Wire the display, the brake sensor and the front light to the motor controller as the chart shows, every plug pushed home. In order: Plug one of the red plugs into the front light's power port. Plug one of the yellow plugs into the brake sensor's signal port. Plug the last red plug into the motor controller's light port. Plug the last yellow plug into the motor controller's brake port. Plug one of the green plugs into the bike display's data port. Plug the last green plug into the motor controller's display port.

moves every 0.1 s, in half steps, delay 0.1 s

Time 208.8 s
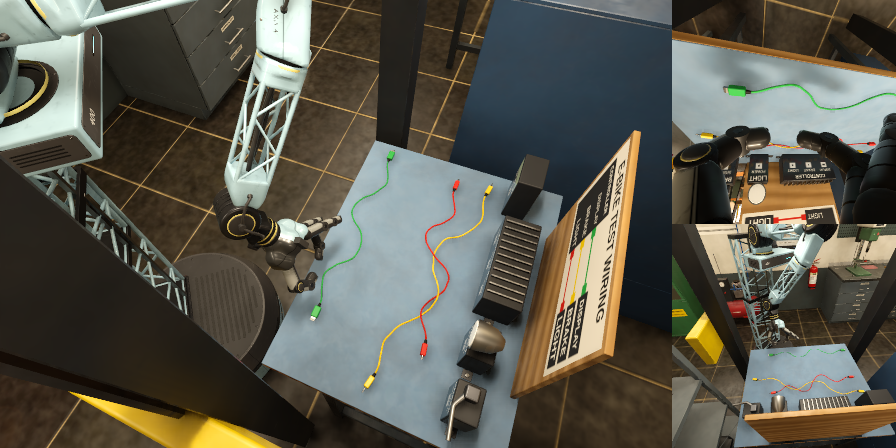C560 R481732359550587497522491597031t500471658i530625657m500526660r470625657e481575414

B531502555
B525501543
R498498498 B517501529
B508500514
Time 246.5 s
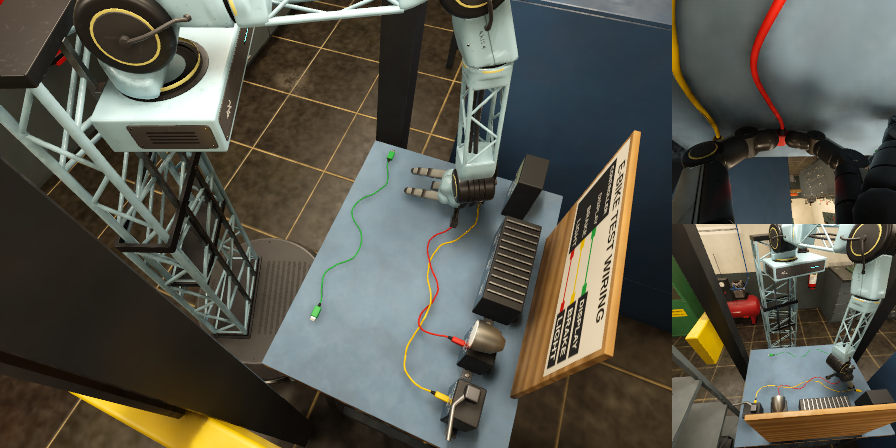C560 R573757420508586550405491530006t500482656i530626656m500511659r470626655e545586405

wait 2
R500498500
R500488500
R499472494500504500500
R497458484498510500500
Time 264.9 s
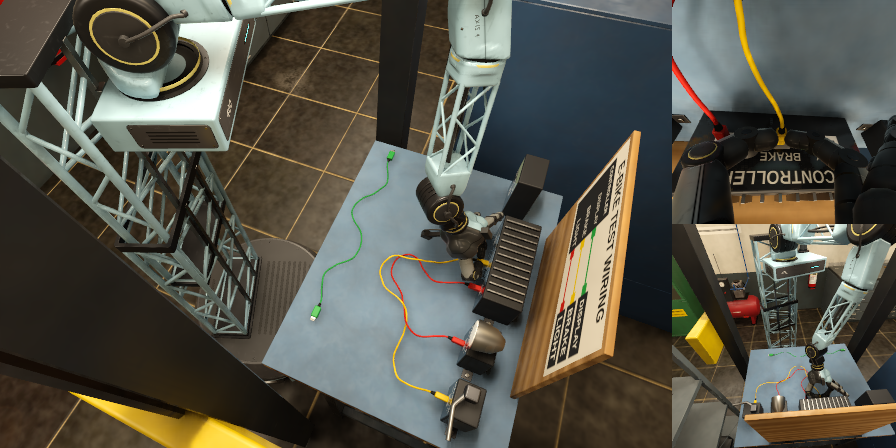C560 R579746360550586487533495594006t500481657i530628654m500510659r470627655e544575401

R496500503
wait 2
R498502502t500508496m500485492
Rt500500499m500499500
R500500502t500499500m500500501
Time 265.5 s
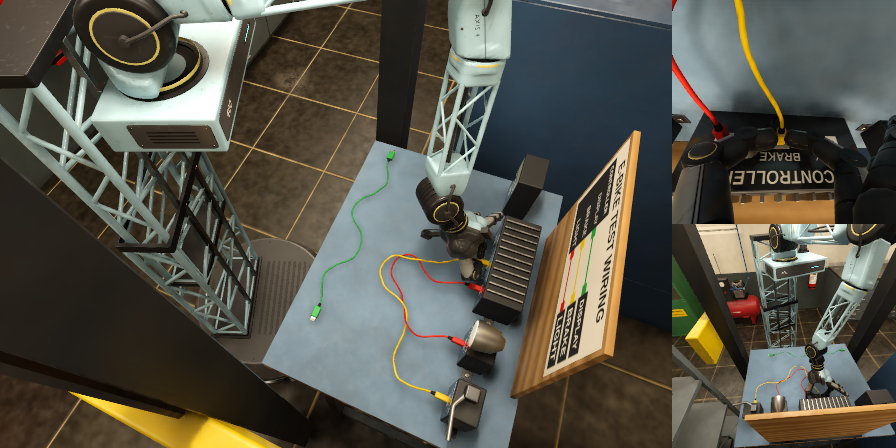C560 R579746360550586487533495594007t500480657i530628654m500510660r470627655e544575401

Rm500500499
R498496500t500499500m500500499
R494490503m500501499
R488480510502496502500t500495499m500505499
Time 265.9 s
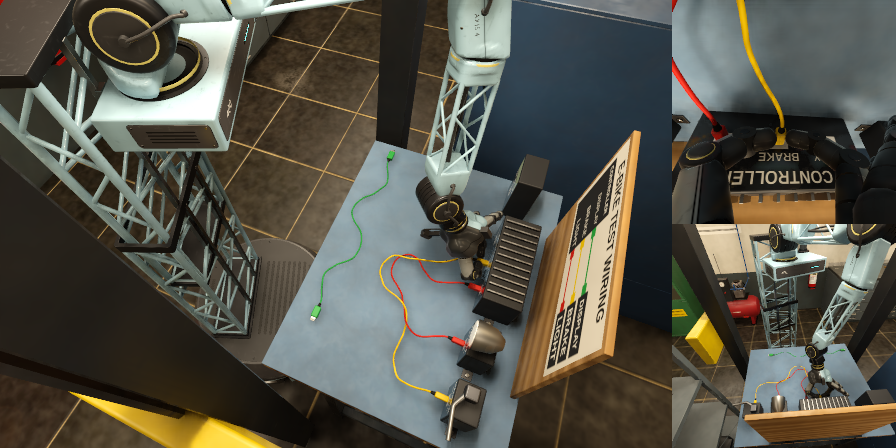C560 R579746361550586487533495594011t500479657i530628654m500512660r470627655e544574401

R481476521505490505500t500492500i500499501m500511499r500499501
R474480537512478508500t500490500i500498502m500513500
R469486554516466511500t500491501m500512501r500498502
R464488565519460515500t500495501i500498502e490458415
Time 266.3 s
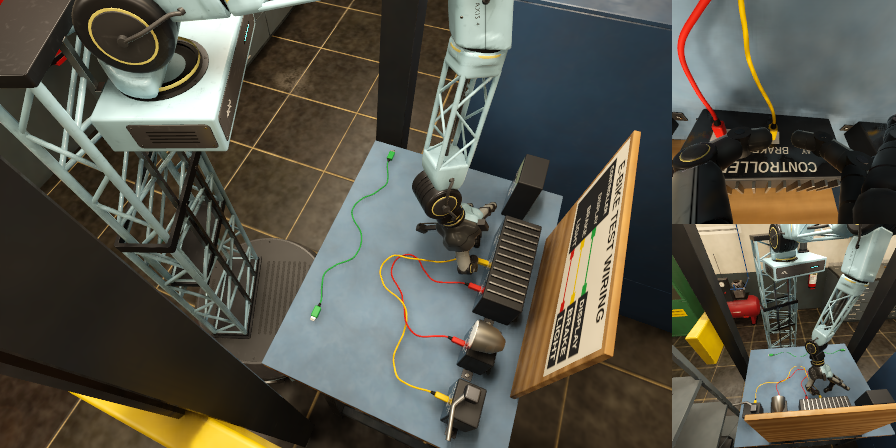C560 R573741369546589500519490598032t500470657i530626655m500525660r470626656e543567394

R461490571519456519500t500498501e486462407
R460490576517454519500t500501501m500502500e484466407
R458490578515454520500e483474410
R461492580513454518500t500501500e484484419
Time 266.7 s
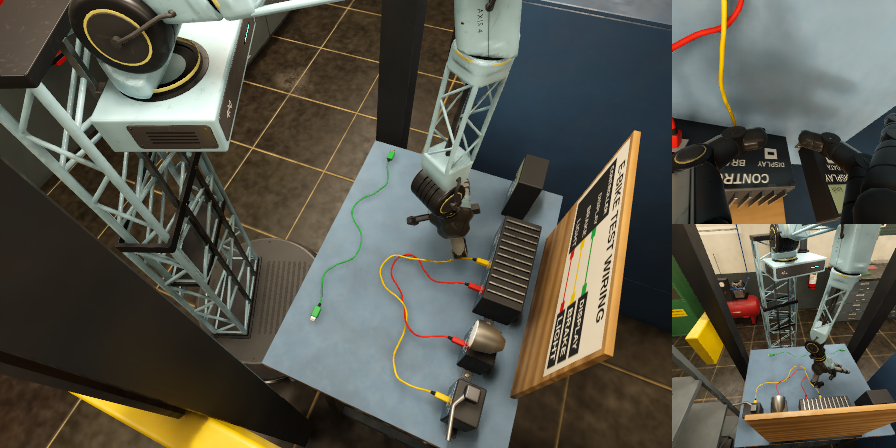C560 R564739386530593523489479597037t500468658i530625657m500529660r470625657e540560379

R459494580511454516500e486492427
R457494582509456515500e489498449
R456496587506456511500e496502474
R454498591503456506500e504506510
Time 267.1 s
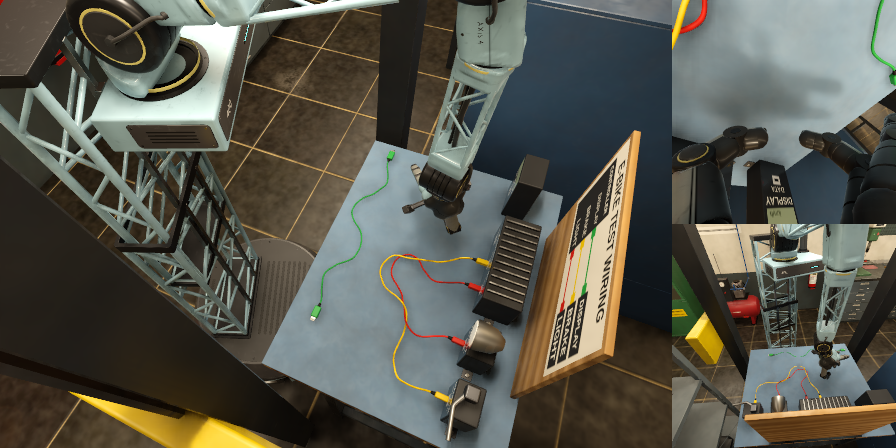C560 R555738404511593535460472587037t500469658i530625657m500529660r470625657e539559372

R455500593500458500500e508502545
R453504591499462496500e512502581
R454504587501464492500e511504589
R455506585502468486500e508508594
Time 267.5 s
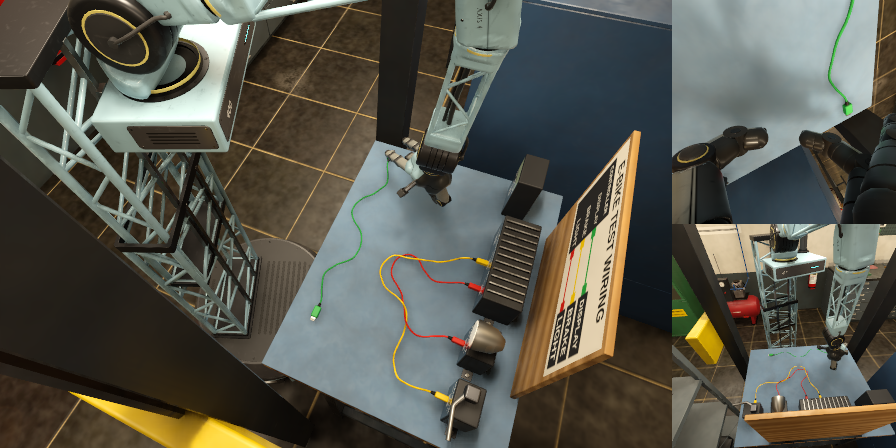C560 R546738421503593536438474574037t500469658i530625657m500529660r470625657e541559387

R455512583501470484500e505514601
R457518580503472479500e503524601
R459526580504474477500e502538595
R460534578506474475500e499550602
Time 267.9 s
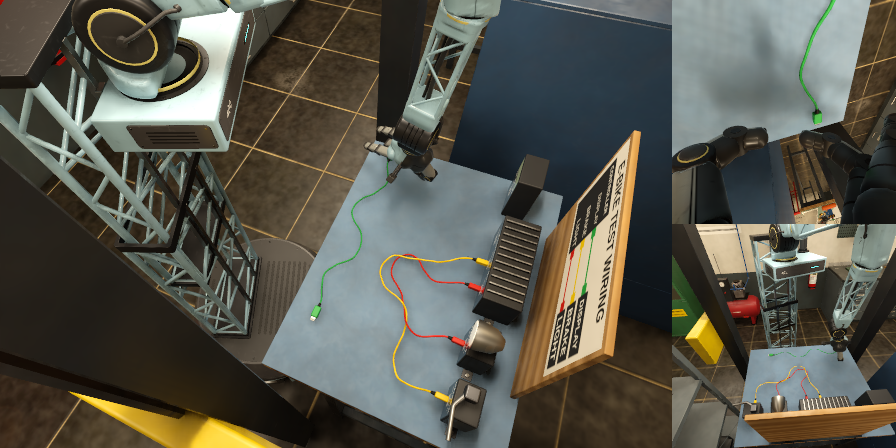C560 R536742441509591539419484556037t500469658i530625657m500529660r470625657e542564408

R460538574508476474500e495560604
R466538565508480476500e492560595
R475528547507486483500e493546564
R486516525504492489500
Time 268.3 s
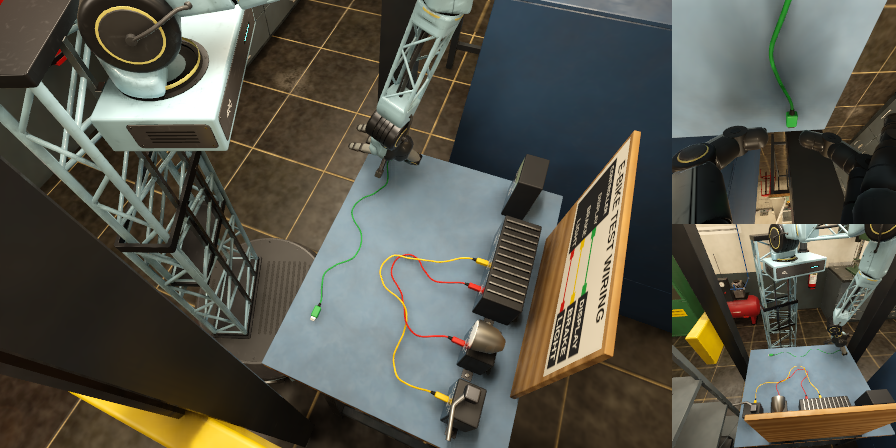C560 R529750455516587546409495542037t500469658i530625657m500529660r470625657e540576426

R493506509
hold
hold
hold
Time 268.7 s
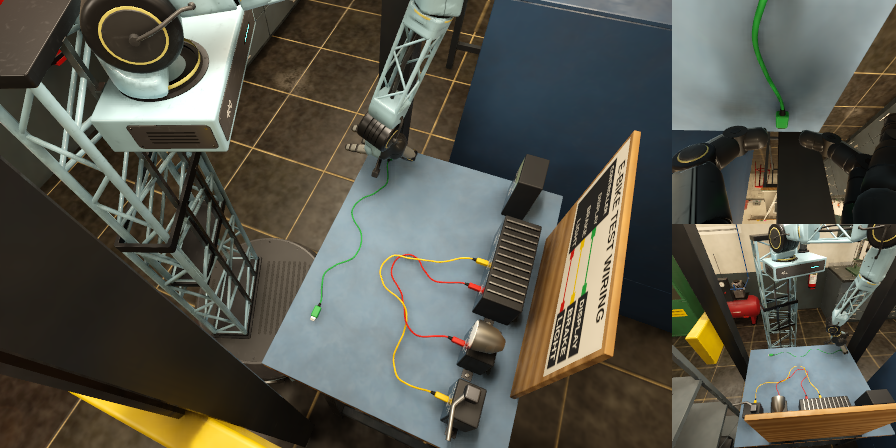C560 R529751456518587547409497541037t500469658i530625657m500529660r470625657e540577429

hold
hold
R500512500t500503500m500497500
R500524498t500505500m500495500
R500532498m500495500
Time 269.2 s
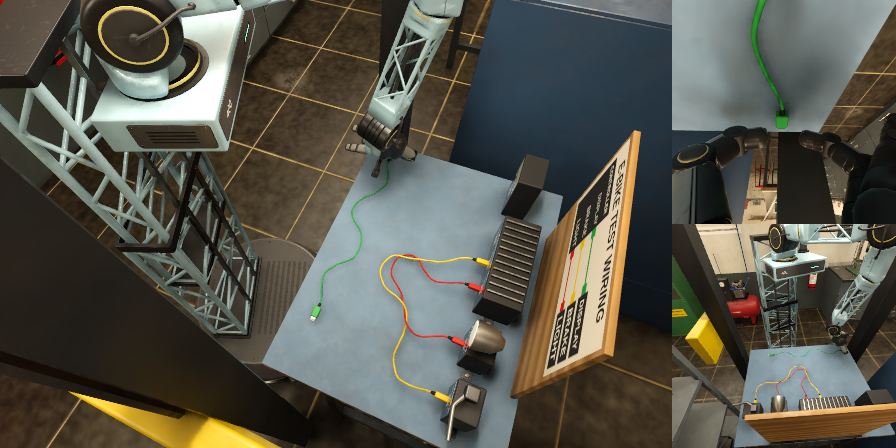C560 R529752456518587547409497541035t500470658i530625657m500528660r470625657e540580429

R500532498t500504500m500495500
R500524498t500503500m500495500
R500512498m500495500
Rt500502501m500495500
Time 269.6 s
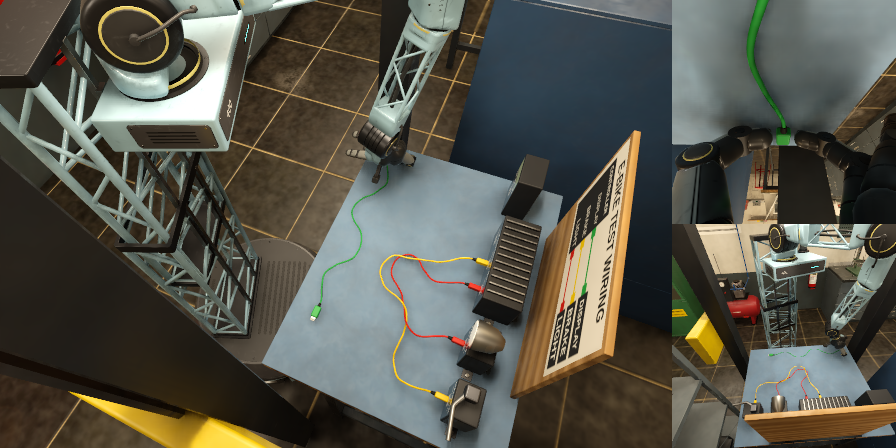C560 R529757456518587547409497541024t500474657i530625657m500521660r470625657e540584429

R496508499500502502500t500502501m500495500
Rt500503501m500495500
Rt500503501m500495500
Rt500504501m500495500
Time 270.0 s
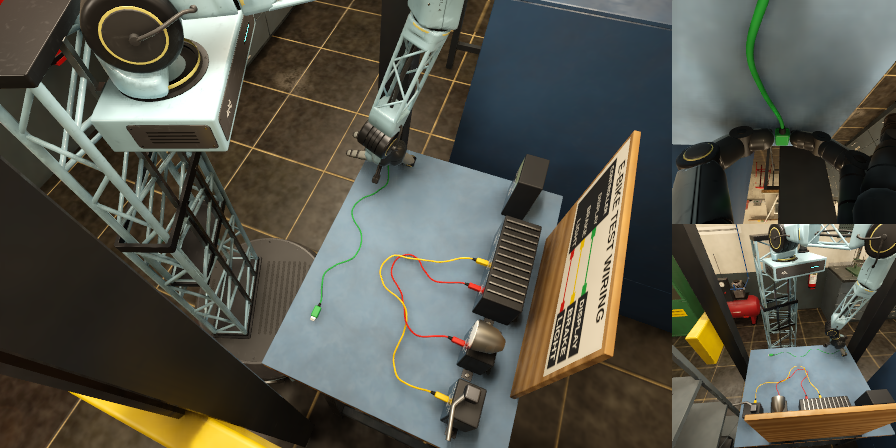C560 R529757455518587546409497541017t500476657i530625657m500516660r470625657e540584429

R496508501t500501500i500499501m500496498r500499501
Rt500508497i500495504m500486492r500496504
Rt500514493i500493506m500477484r500493506
Rt500516493i500493506m500475483r500491507
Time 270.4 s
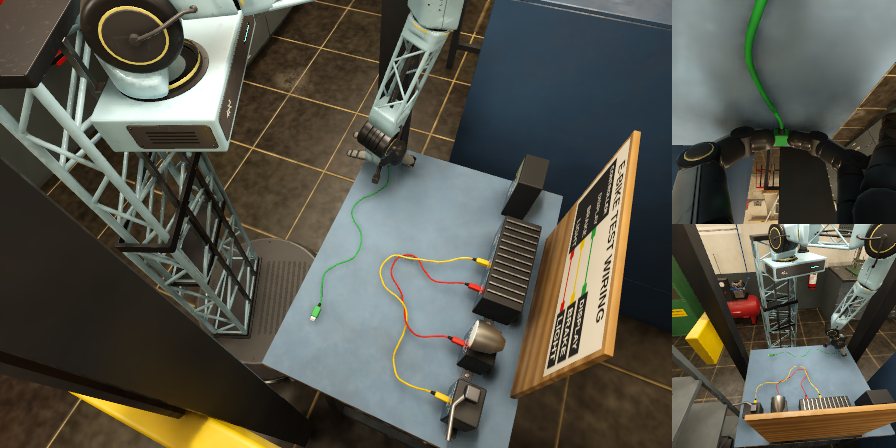C560 R529758455518587546409497541012t500478655i530621660m500513659r470621661e540584429

Rt500517493i500492506m500475484r500491507
Ri500492506r500494505
Ri500492506r500497502
Ri500492505m500474483
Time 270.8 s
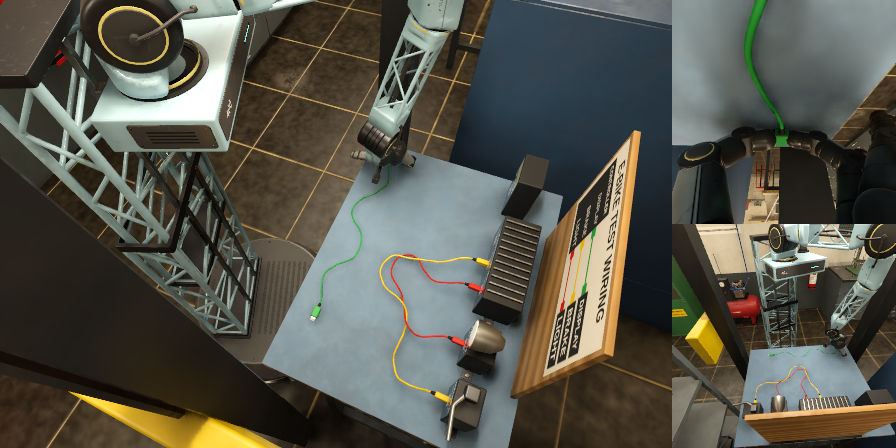C560 R529758455518587546409497541012t500479656i530612667m500513659r470609669e540584429

R496500501i500492505r500498501
R496492501i500493504r500497502
R504478497502502502500i500493504r500496502
R513468492503508504500t500513494i500493503m500477486r500495503
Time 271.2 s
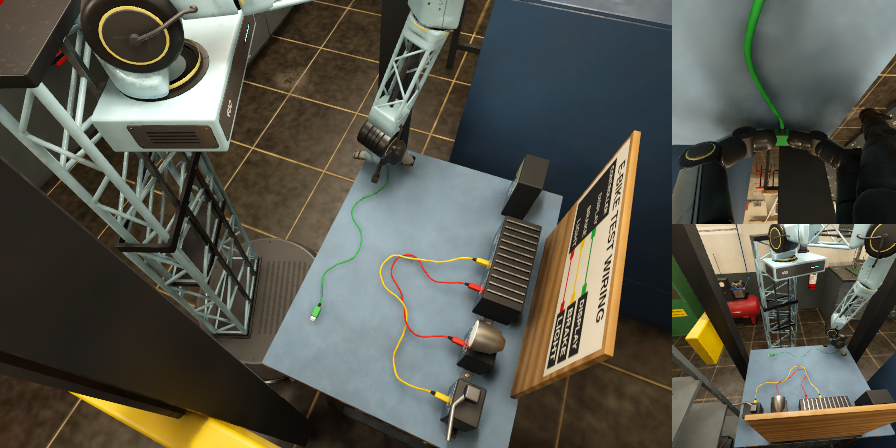C560 R529756455518587547409496542011t500479656i530603673m500514660r470606671e540582428

R531470481503520506500t500509496i500493504m500482490r500494503
R552476471506530509500t500506498i500494503m500487493r500494503e514472427
R566484458508540511500t500507497i500495502m500486492r500496502e517482406
R577490451508546509500t500509496i500499500m500483490r500497501e513488411
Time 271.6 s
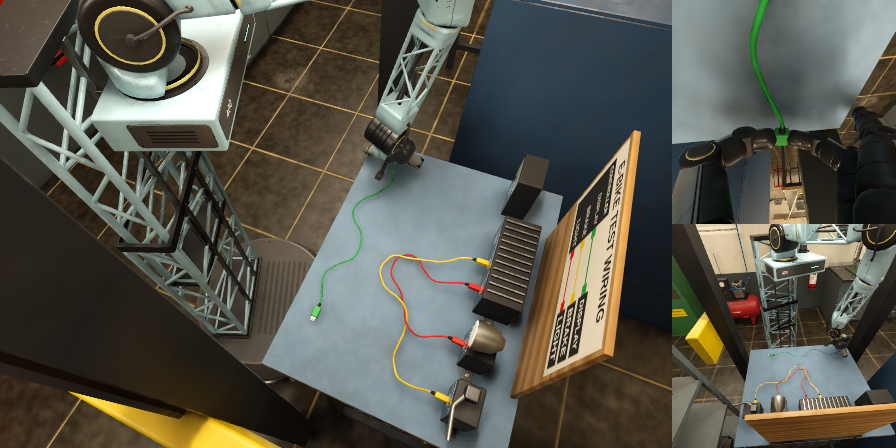C560 R541750448524586545423488563012t500478657i530594677m500514660r470599675e543577415

R577494451507548507500t500511495i500500499m500480488r500498501e509496421
R578496454507550507500t500513493m500478486r500498501e506496438
R578496458505552503500t500515492m500476484r500498501e502496465
R577498465502552500500t500516491m500473482e501496492
